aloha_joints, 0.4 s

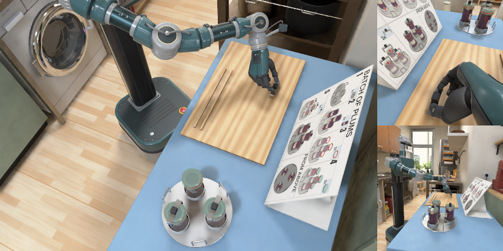R joints 67 -21 -90 50 21 -93 150, 614 226 51, 49 23 -84, 42 -91 0, 17, tips 15 24 124, 16 70 125, 6 43 74, -10 40 66, -21 39 59. Torso joints 659. Camera 1069 -418 1052, -45 26 -85, 63 77 -10
[1.167, -0.365, -1.566, 0.870, 0.370, -1.631, 2.619, 0.18, 0.015, 0.024, 0.124, 0.016, 0.070, 0.125, 0.006, 0.043, 0.074, -0.010, 0.040, 0.066, -0.021, 0.039, 0.059, 0.659]

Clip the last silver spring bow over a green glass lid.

[1.166, -0.364, -1.566, 0.870, 0.370, -1.631, 2.619, 0.12, 0.015, 0.029, 0.124, 0.015, 0.067, 0.125, 0.006, 0.043, 0.074, -0.010, 0.040, 0.067, -0.021, 0.039, 0.059, 0.659]
